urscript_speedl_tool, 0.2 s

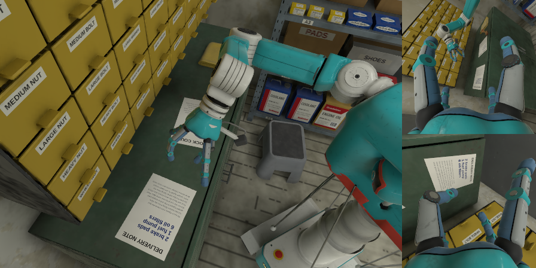R -13 530 312, -42 79 -44, -80 -55 -23, 57, tips 0 -35 123, 93 0 111, 0 35 123, -93 0 111. L 247 501 -1, -26 7 96, 92 32 23, 126, tips 0 73 123, 73 0 123, 0 -73 123, -73 0 123. Camera 1545, 4 81 58, 100 -4 0

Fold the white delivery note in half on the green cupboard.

speedl(in_tool([0.019, -0.002, 0.119, 0.44, -0.15, -0.53]), a=5) # right
rq_move(138) # right
set_thumb([0.000, 0.000, 0.000]) # right
set_index([-0.005, 0.000, 0.004]) # right
set_middle([0.000, 0.000, 0.000]) # right
set_ring([0.005, 0.000, 0.004]) # right
speedl(in_tool([0.000, 0.000, 0.000, 0.00, 0.00, 0.00]), a=5) # left
rq_move(0) # left
set_thumb([0.000, 0.000, 0.000]) # left
set_index([0.000, 0.000, 0.000]) # left
set_middle([0.000, 0.000, 0.000]) # left
set_ring([0.000, 0.000, 0.000]) # left
